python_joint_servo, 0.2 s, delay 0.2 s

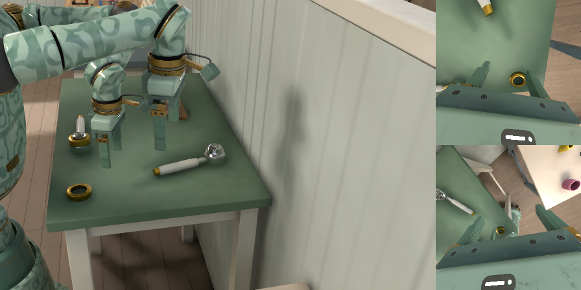R joints 120 20 -101 61 151 -119 81, 589 -153 1130, -1 0 -100, 0 -100 0, 110. L joints 104 15 -101 106 121 -95 119, 411 13 955, 1 0 -100, 0 -100 0, 76. Torso joints 310. Camera 762 -934 1548, -8 87 -49, 99 12 5
right.servo_j([2.093, 0.342, -1.770, 1.069, 2.628, -2.079, 1.415])
right.gripper.move(0.110)
left.servo_j([1.819, 0.264, -1.766, 1.844, 2.119, -1.661, 2.069])
left.gripper.move(0.076)
torso.move(0.310)

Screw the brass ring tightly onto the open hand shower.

right.servo_j([2.093, 0.341, -1.770, 1.067, 2.628, -2.079, 1.414])
left.servo_j([1.825, 0.095, -1.801, 1.928, 2.068, -1.584, 2.286])
